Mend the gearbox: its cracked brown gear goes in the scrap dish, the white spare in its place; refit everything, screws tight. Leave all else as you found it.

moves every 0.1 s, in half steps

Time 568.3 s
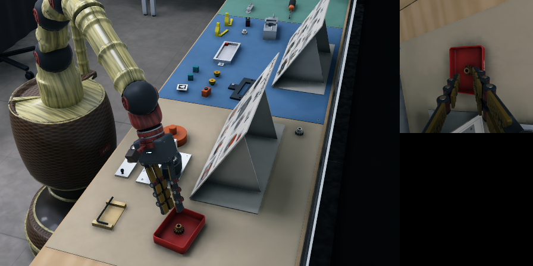C537 R477711464524591465416537539026e403617571

R499490502
hold
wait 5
R500496504
hold
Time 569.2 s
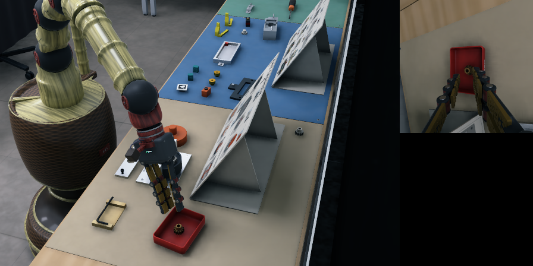C537 R477711463524591465416537539026e403617571

hold
hold
R499492502
R499486502e506500494
R499478502e506488494
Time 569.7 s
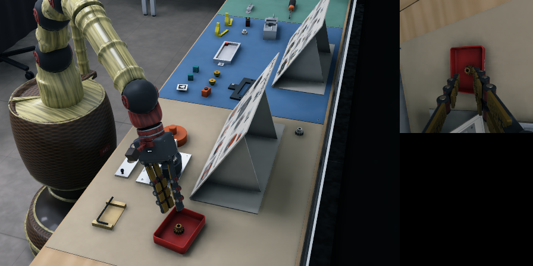C537 R477710464524591465416537539026e403616572

R498468503e506478494
R498460503e506470494
R499452502e506466494
R501442503e505462496
